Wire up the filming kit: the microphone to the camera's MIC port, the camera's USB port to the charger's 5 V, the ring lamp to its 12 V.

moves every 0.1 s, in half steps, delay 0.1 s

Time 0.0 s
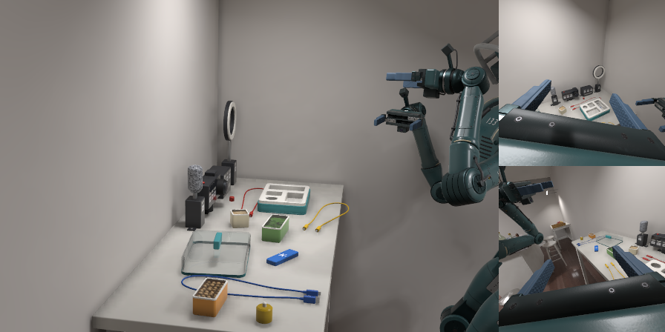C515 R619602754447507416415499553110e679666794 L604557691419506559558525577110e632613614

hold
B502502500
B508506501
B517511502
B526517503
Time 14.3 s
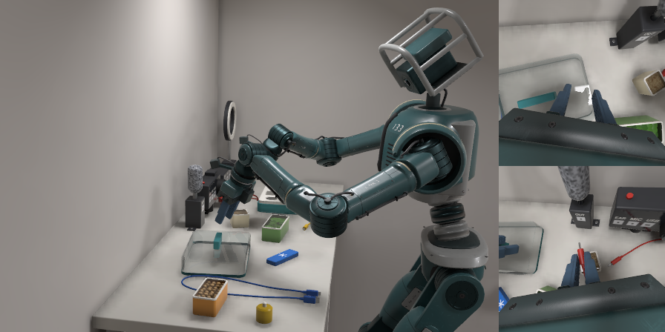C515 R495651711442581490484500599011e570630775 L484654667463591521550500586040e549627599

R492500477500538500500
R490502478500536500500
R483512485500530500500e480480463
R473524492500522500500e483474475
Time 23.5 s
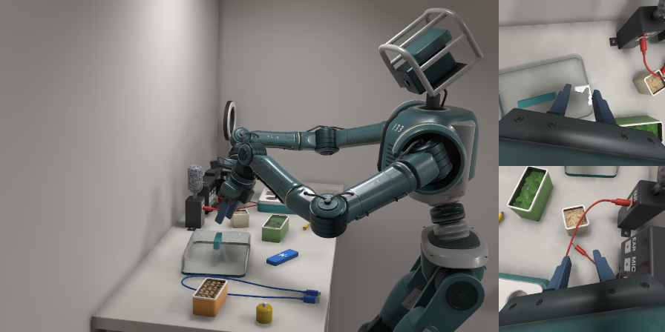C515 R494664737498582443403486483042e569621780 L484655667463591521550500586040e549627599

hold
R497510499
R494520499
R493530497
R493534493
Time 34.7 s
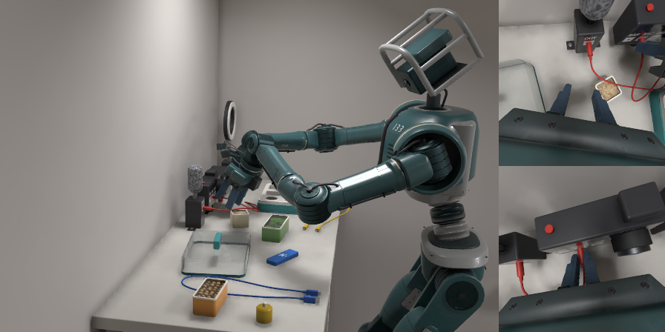C515 R479663740450586510518500598011e568619778 L490654698463590521550500586040e542627622

hold
hold
hold
hold
R502500499500500500512 L508498483499508498500
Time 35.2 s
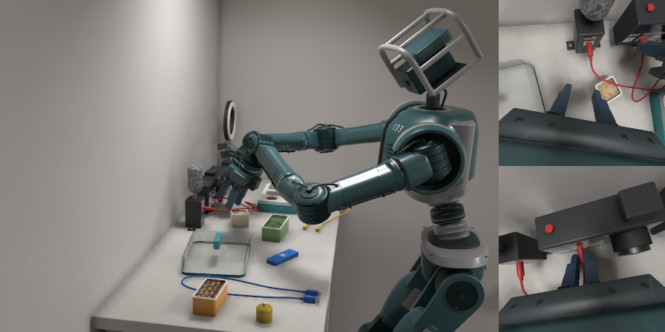C515 R479663740448585510518500598011e568619779 L490654698463590521550500586040e542627622

L518494462499518498500
R500500500 L528488438497528499500
R501498502 L536484424497534499500
R507486500 L539482414496538498500
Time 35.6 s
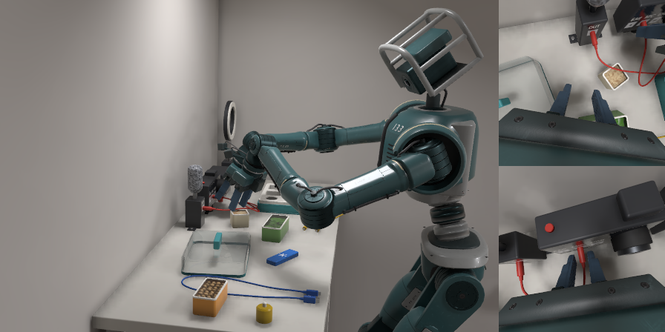C515 R479663740448585510518500598023e568619779 L494653689467591525562501578040e544628614

R518470498 L540484411496540498500
R538454492500496500500 L540484411496540498500
R558446486501492497500 L541484413496540498500
R577448478498488494500 L541484413496540498500
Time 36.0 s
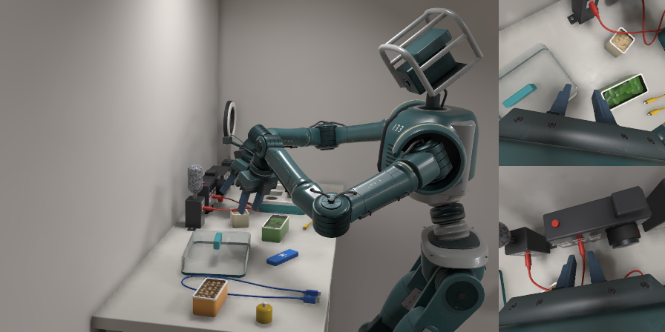C515 R483657739448585509517500598023e569618782 L502650673475592530579502561040e550626595

R587454471499484491500 L540484411496540498500
R594456469501482490500 L540484411495540496500
R596456467501482490500 L541484410495540496500
R596458467499482491500 L541484410496540498500
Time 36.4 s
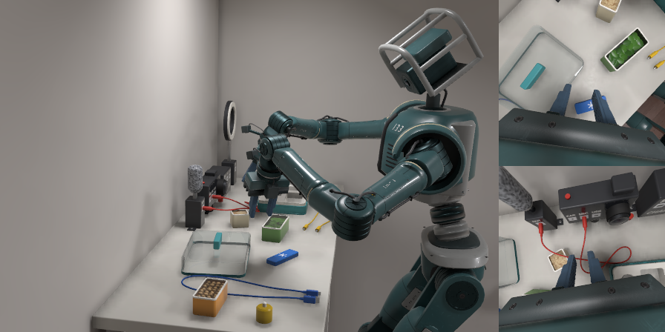C515 R503646733452588503505500600023e573614789 L511646652487594533595502532040e560622580

R593460470501482490500 L541482410496540498500
R577468475502484492500 L541484413496540498500
R556476482500490493500 L537484415496538498500
R531488492499494496500 L532488429496530498500
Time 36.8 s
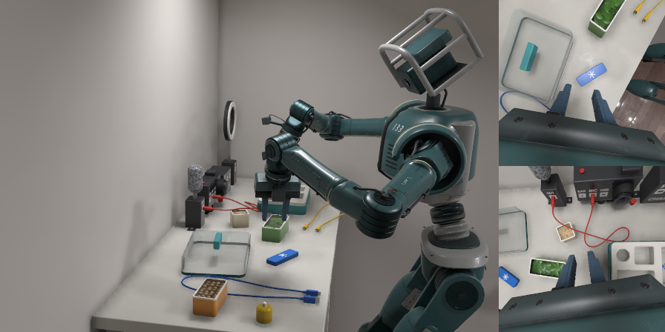C515 R520638727457590498494499600023e576611792 L520643634497595533600502504040e571616568

L523490448498522497500
L513496472499514498500
L503500491
hold
